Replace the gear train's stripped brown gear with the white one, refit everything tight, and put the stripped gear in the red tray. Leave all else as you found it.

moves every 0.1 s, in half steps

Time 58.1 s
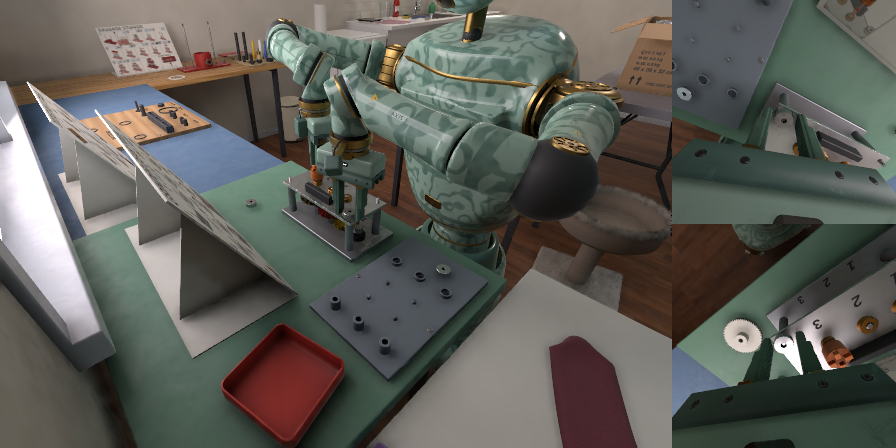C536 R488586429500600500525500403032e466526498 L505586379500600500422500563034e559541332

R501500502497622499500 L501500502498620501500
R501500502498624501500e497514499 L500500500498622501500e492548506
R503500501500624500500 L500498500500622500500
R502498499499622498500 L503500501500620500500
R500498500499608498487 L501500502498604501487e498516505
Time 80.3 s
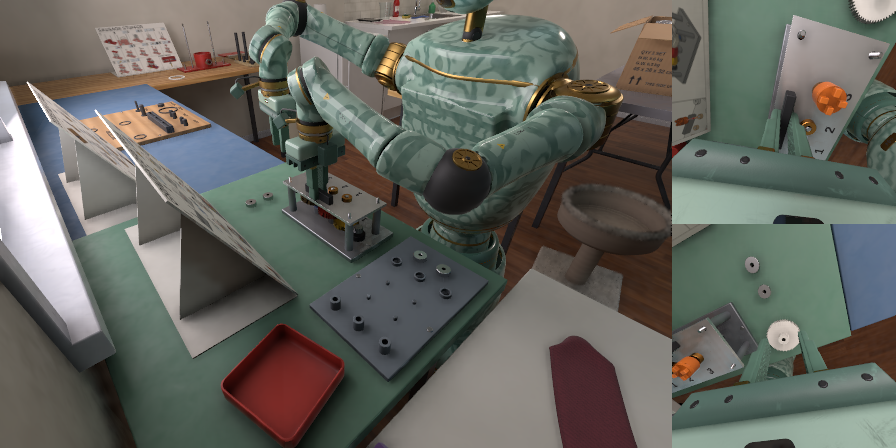C536 R465580446500600500449500586039e472515518 L489587399500600500575500566012e541552352

L501470502500500500500
L503466501
L503454501
L502444499
L501434502
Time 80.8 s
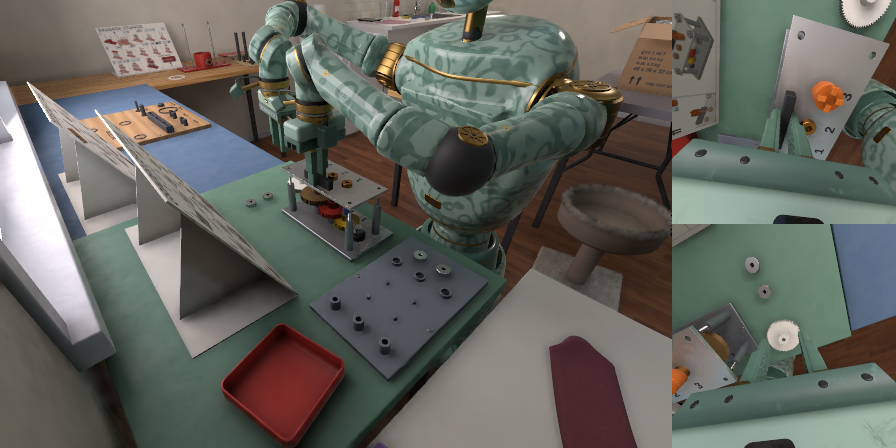C536 R465580446500600500449500586039e472515518 L489577399500600500575501566012e540543352

L503432501
L504430498
L509434491e512438496
L527448473e526446476
R504498498 L546466453
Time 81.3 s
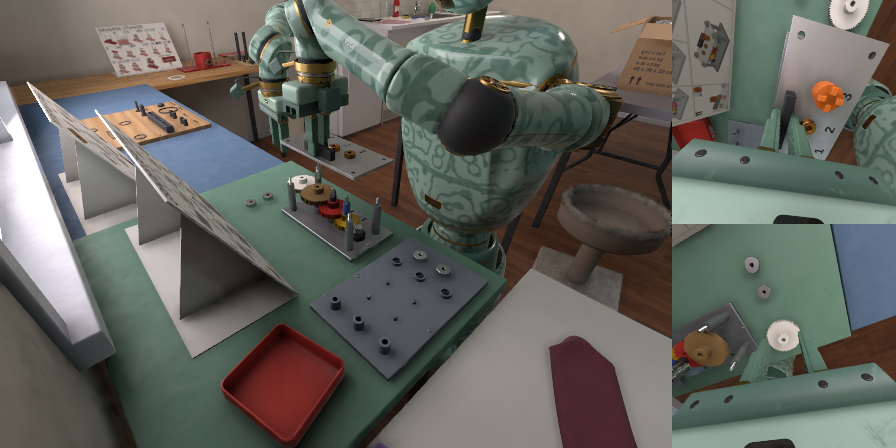C536 R465580446500600500449500586039e472515518 L492561396499600499575501566012e543529350

R512492483 L557482438
R520486468 L558492433e560490437
R531482446 L561498430e567488438
R540482433 L562496431e569494441
R550486426 L561496434e566498449
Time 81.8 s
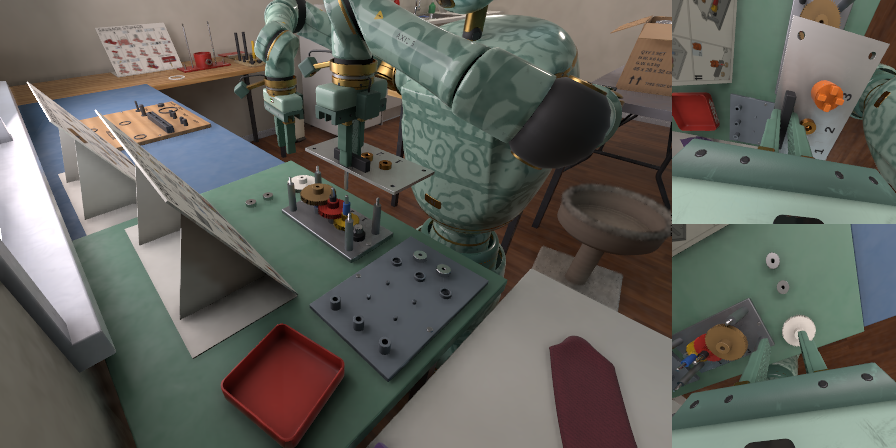C536 R471577436500600500449500586039e471512508 L507559379499600500575501566012e559526334

R552492425 L557498436
R556500428 L551498446
R556506432 L543498456
R550510444 L530496470
R540510455 L517496480e524492490
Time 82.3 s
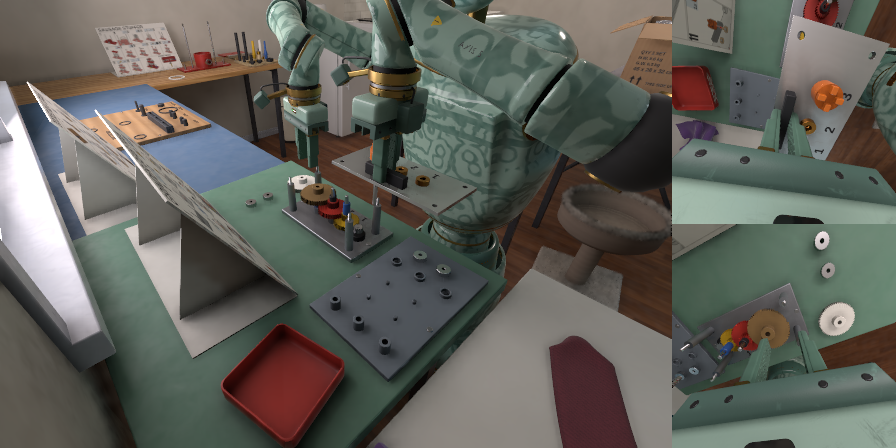C536 R484577419500600501449499586039e472511488 L518559367499600500575501566012e573528325

R528506471
R516502483
R507500492
hold
hold
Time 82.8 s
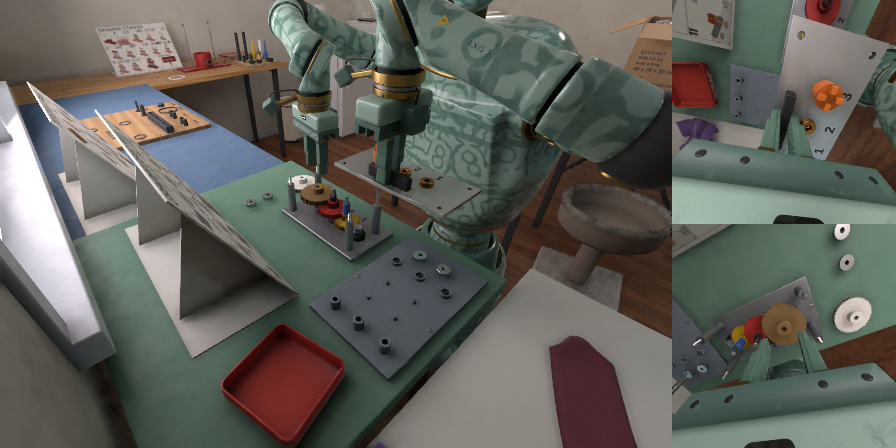C536 R489579413500600500449500586039e472511483 L519560365499600500575500567012e575527325

L503496501
hold
R503498501
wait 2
R501514502
R501530502
R503540501
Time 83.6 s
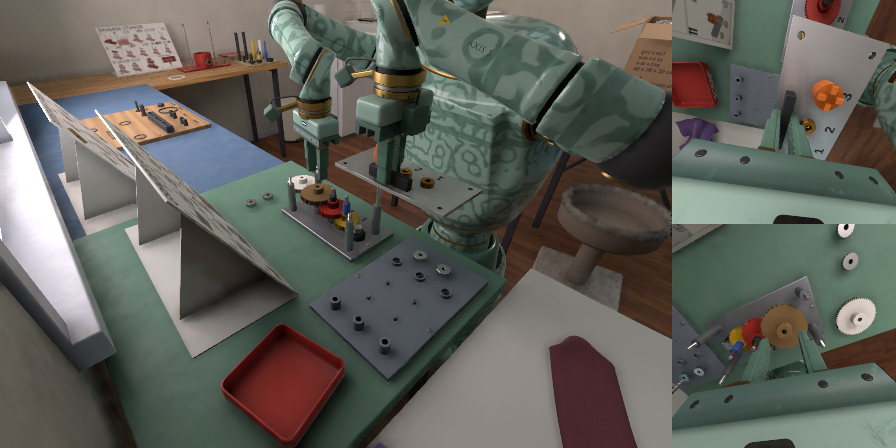C536 R489582413500600500449500586039e472513483 L519559365499600500575501567012e575527325

R503540501
R503536501
R502532504
R501524502
R501516502
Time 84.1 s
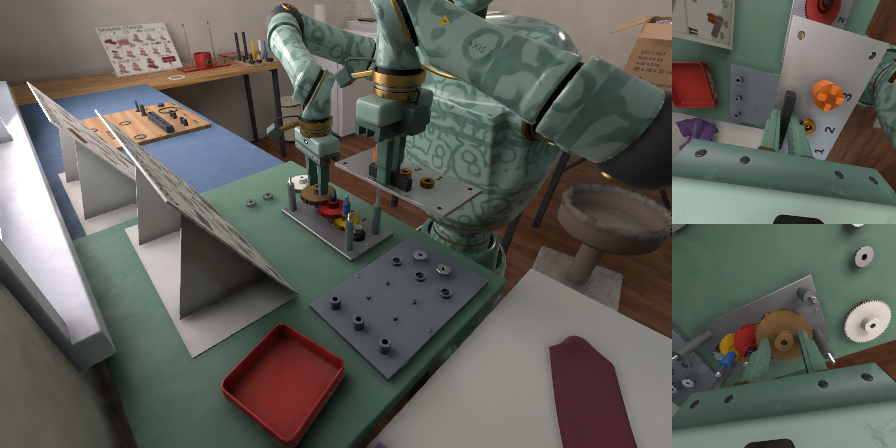C536 R489591413500600500449500586039e470518481 L519560365499600500575500567012e575527325

R503508501
hold
hold
R500498500500500500478
hold
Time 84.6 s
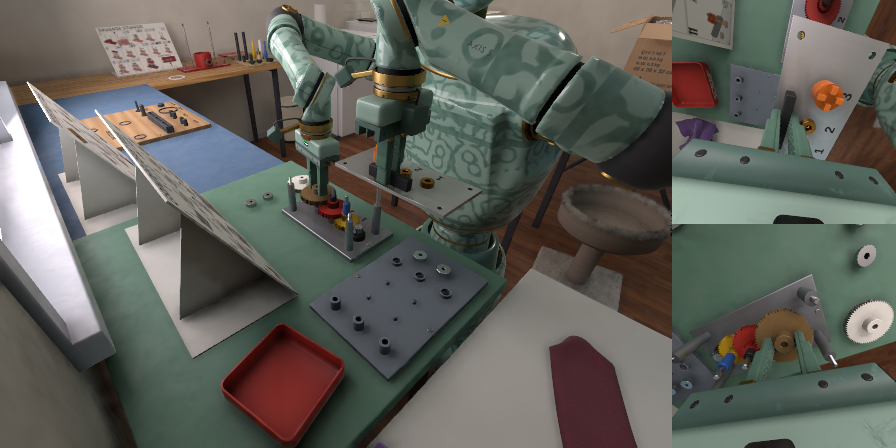C536 R489592413500600500449500586024e470519481 L519560365499600500575500567012e575527325

R501498502
hold
R501496502
R501486502
R503474501500500500490
R503460501
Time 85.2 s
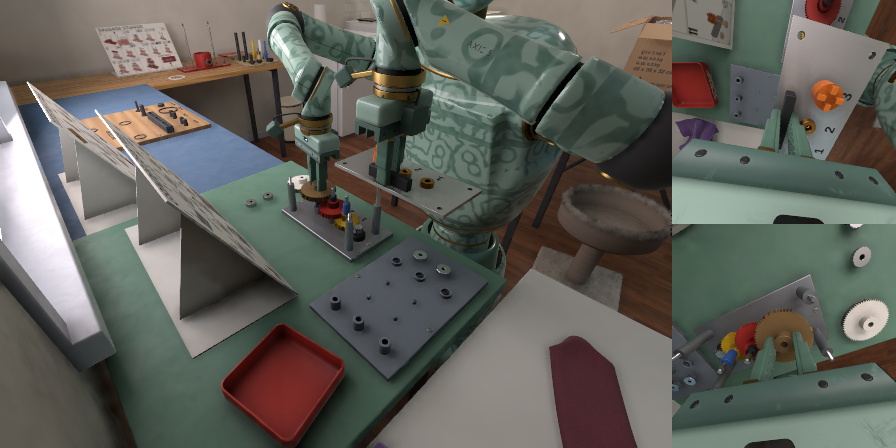C536 R489589414500600500449500586024e470517482 L519560365499600500575500567012e575527325

R500450500
R496440497
R494440492
R474460470
R452486448
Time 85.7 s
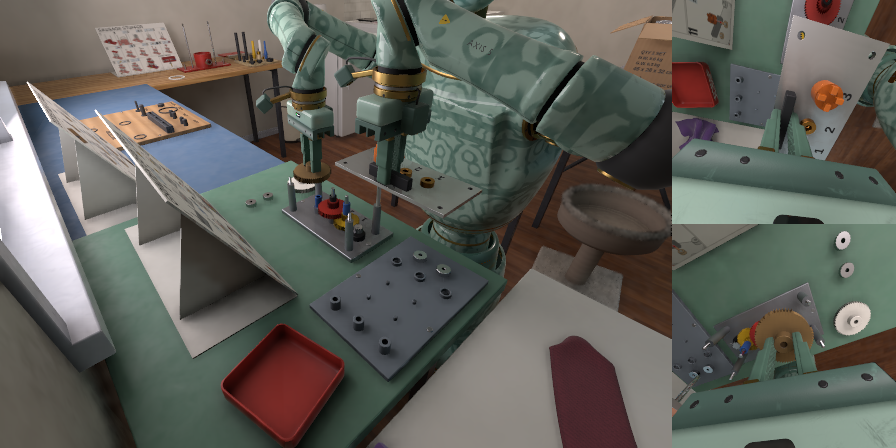C536 R485577409501600500449500586024e473511481 L519559365499600500575501567012e575527325

R438504435 L500498500501500497500
R436512434
R441524440
R449536447 L504494503
R463550462499500503500
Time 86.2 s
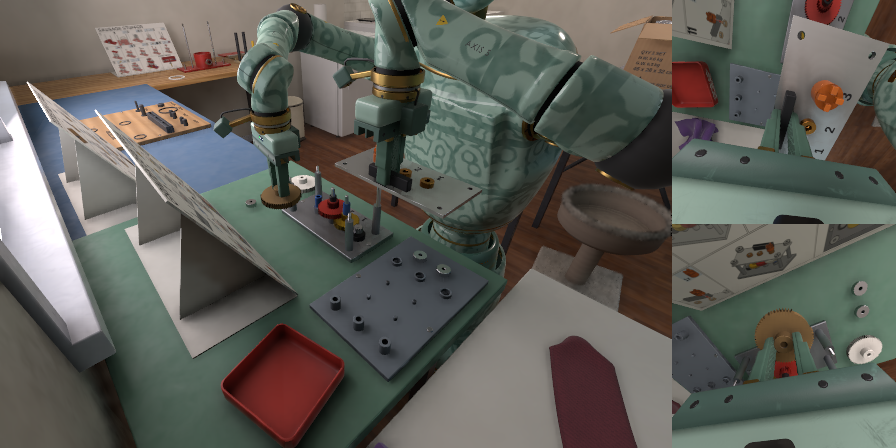C536 R470583393501600501449500586024e475517466 L519560365500600500575500567012e575526325

R478560478
R490568489
R496568497
R500562500
R503552501
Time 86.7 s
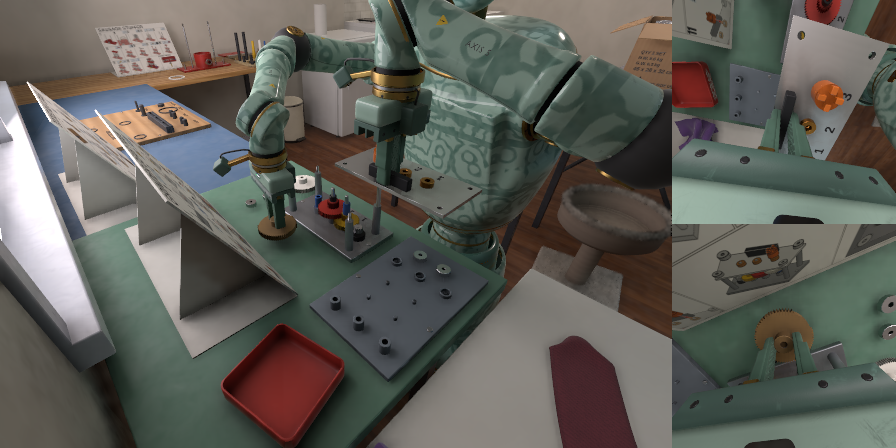C536 R468598391500600500449500586024e474527462 L519560365500600500575500566012e575526325

R503538501
R503526501
R501518502
R501514502
hold
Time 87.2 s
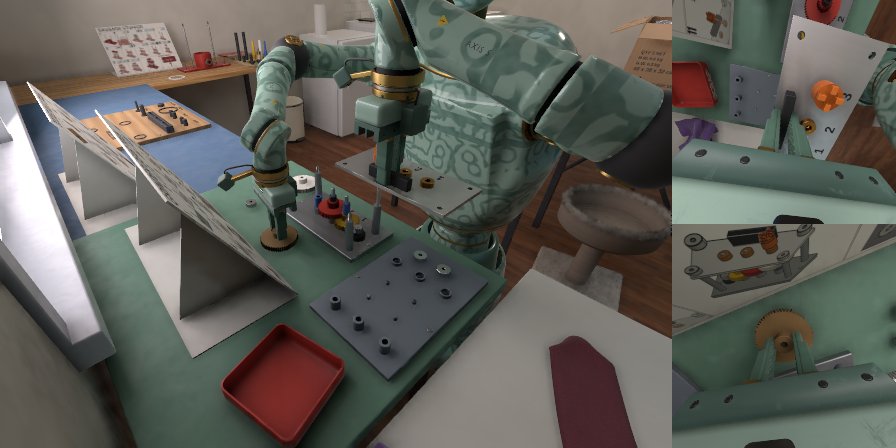C536 R468606391500600500449500586024e473532461 L519560365500600500575500567012e575526325

hold
R501502502
R501504502500500500515
hold
hold
hold
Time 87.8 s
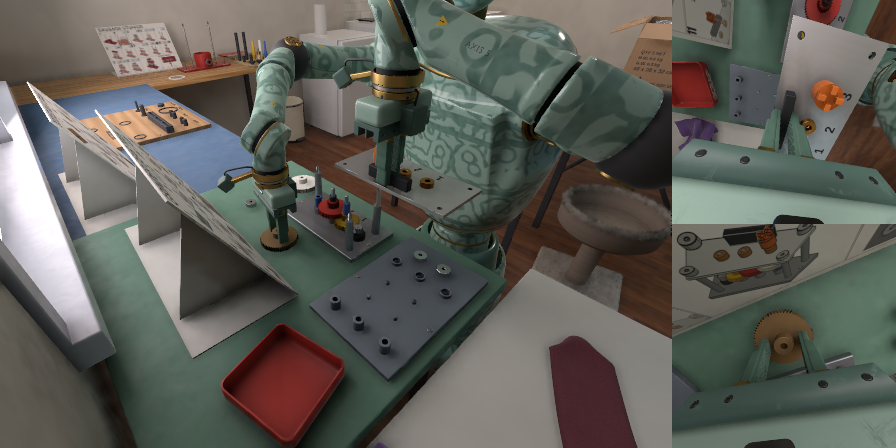C536 R468607391500600500449500586039e473532461 L519560365500600500575500567012e575527325

R503494501
R503480501
R501462502
R497440508
R495428521
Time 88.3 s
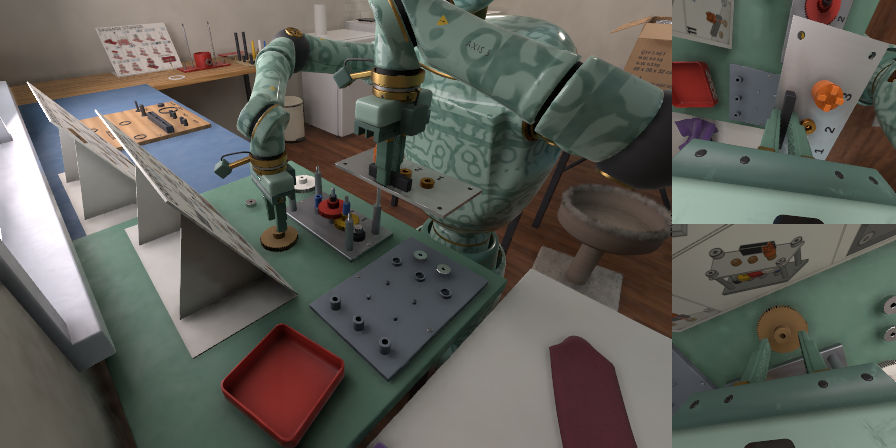C536 R468598392500600500449500586039e473528462 L519560365500600500575500567012e575526325

R482448554
R468478585
R462498604
R468502607
R485502610
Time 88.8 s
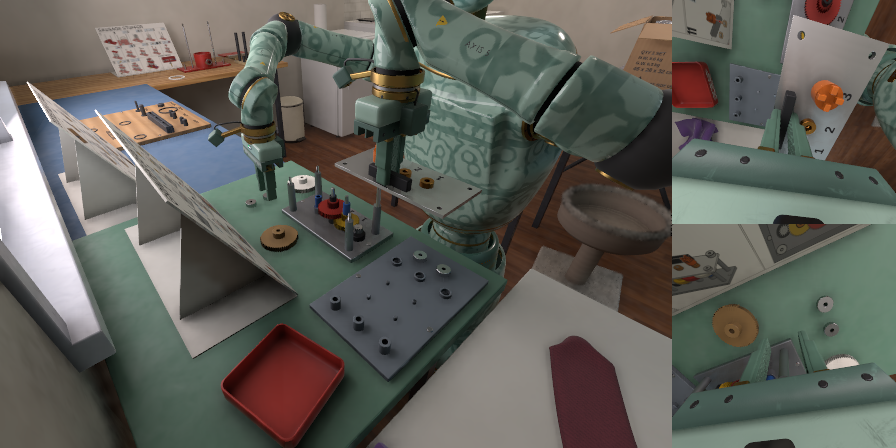C536 R460593414500600499449500586039e468522483 L519560365500600500575500566012e575527325

R504502612
R527502607e501486602
R545504600
R557502588
R559502578
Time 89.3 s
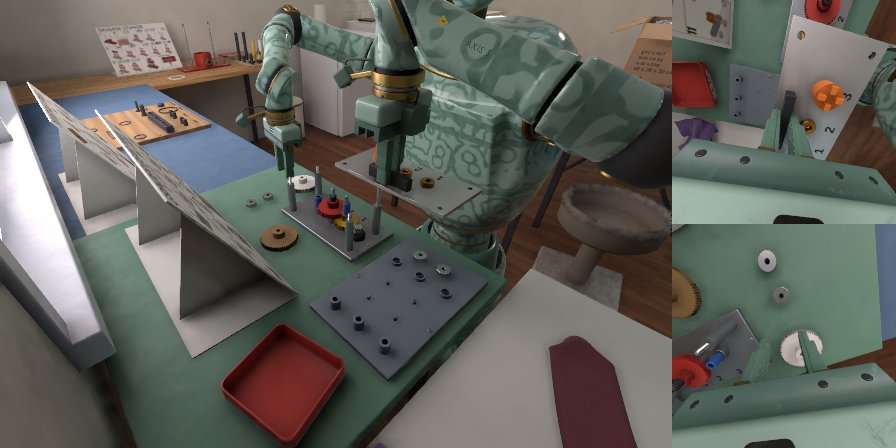C536 R469594440499600499449500586039e468520509 L519560365500600500575500567012e575527325

R551502562
R542502548
R529500532
R518500522
R508500512
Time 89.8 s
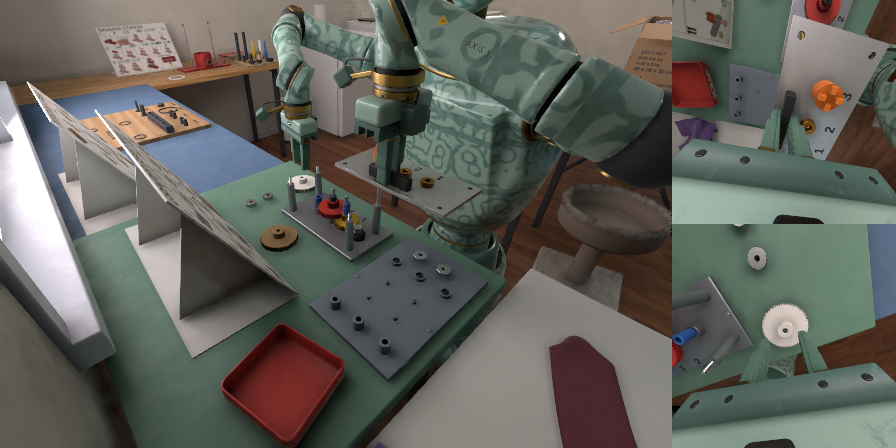C536 R477594450500600500449500586039e470521520 L519560365500600500575500567012e575527325

hold
hold
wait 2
R501512502
R501526502
R500532500
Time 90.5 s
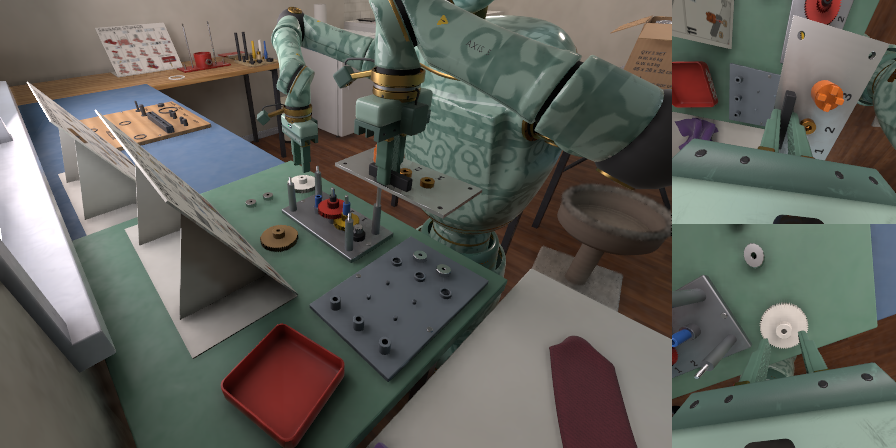C536 R477597450500600500449500586039e470522520 L519560365500600500575500567012e575526325

R500534500
R500532500
R501528502
R501520502
R501514502
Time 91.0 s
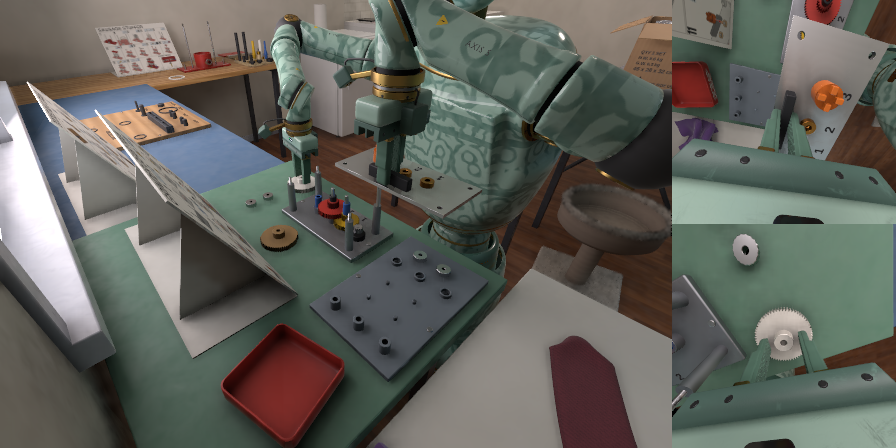C536 R476605450500600500449500586039e469526518 L519560365500600500575500567012e575526325

hold
hold
hold
R502500499498500501478
hold
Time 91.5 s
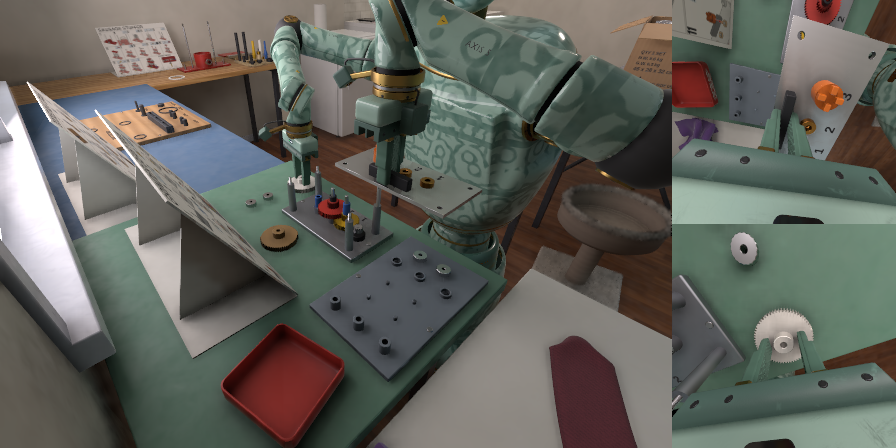C536 R476606450500600500449500586025e468527518 L519560365500600500575500567012e575526325

R501500502500500500500
hold
R501490502
R501476502500500500490
R500452500
R501428497
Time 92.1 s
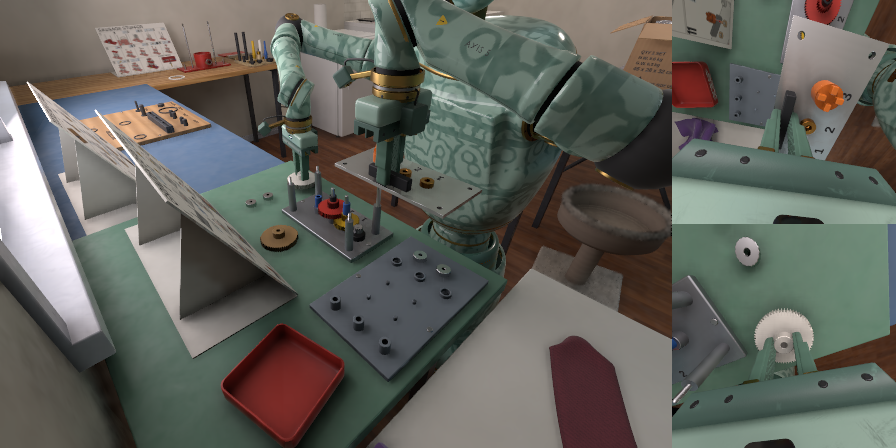C536 R476603450500600500449500586024e469525519 L519560365500600500575500567012e575527325

R494414487
R483412470e511450477
R479416448500502500500
R481424431
R501442421
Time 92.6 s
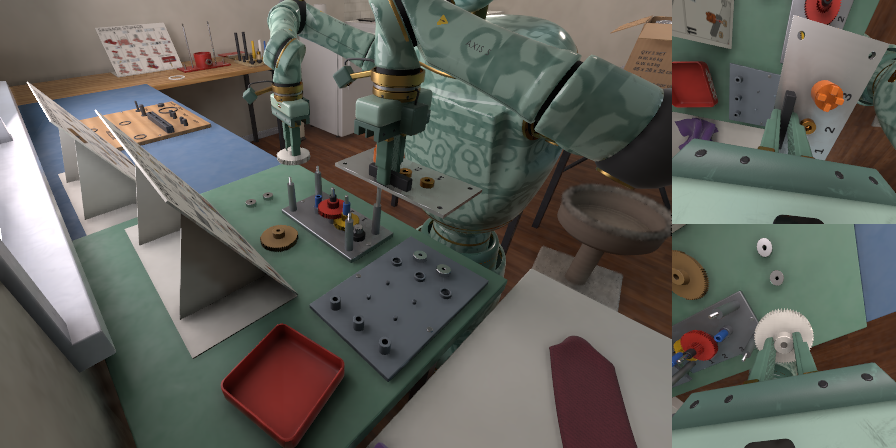C536 R473582442500600500449500586024e471513512 L519560365500600500575500567012e575526325

R530462416500502500500
R553478418
R562488422498502501500
R559496430498502501500
R552504443
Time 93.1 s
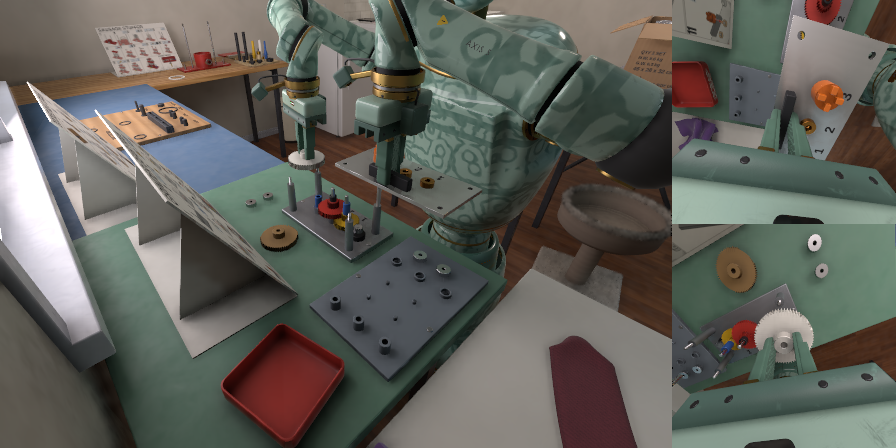C536 R483574421500600500451500587024e473508490 L519560365500600500575500567012e575526325

R537518462498502501500
R519536479
R506548495
R503550501499500498500
R501540502
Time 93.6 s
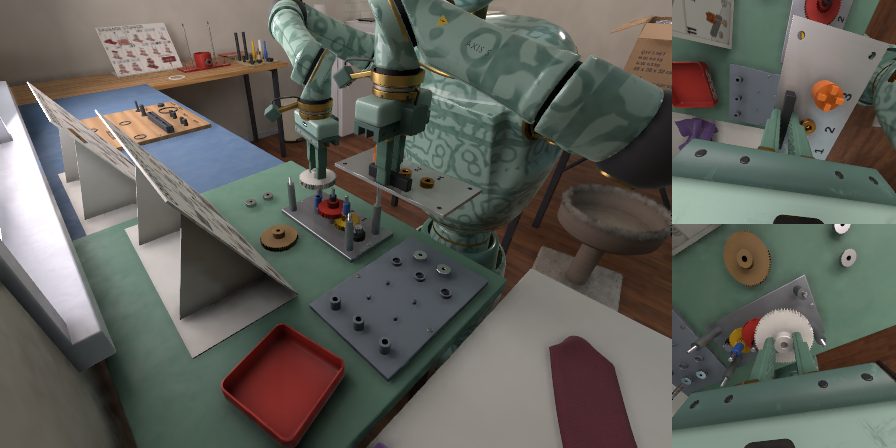C536 R489584414500600500452500588024e471513482 L519560365500600500575500566012e575526325

R501528502
R501514502
hold
hold
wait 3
R502504499
